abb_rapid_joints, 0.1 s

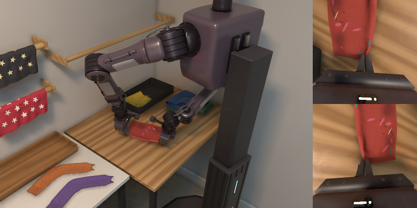R joints 15 2 -99 74 26 -79 42, 235 90 828, 35 -13 -93, 46 -84 29, 2. L joints 64 40 -124 80 -23 -5 -22, 423 193 828, 11 -26 -96, -47 84 -28, 2. Torso joints 943. Base. Camera -626 895 1822, 63 -55 -54, -64 -77 3
T_ROB_R: MoveAbsJ [14.7,1.8,-98.7,73.5,26.3,-78.8,41.5], vmax, fine, tool0;
T_ROB_R: g_MoveTo 2.4;
T_ROB_L: MoveAbsJ [63.9,39.8,-123.7,80.3,-22.5,-4.6,-22.4], vmax, fine, tool0;
T_ROB_L: g_MoveTo 2.1;
Set_torso [942.7];
Set_base [0.0,0.0,0.0];

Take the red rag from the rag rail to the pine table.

T_ROB_R: MoveAbsJ [14.8,-2.7,-101.6,68.2,27.1,-80.0,43.0], vmax, fine, tool0;
T_ROB_R: g_MoveTo 0.0;
T_ROB_L: MoveAbsJ [62.5,43.0,-124.2,80.8,-18.0,-3.0,-25.4], vmax, fine, tool0;
T_ROB_L: g_MoveTo 0.0;
Set_base [0.0,-0.1,0.0];
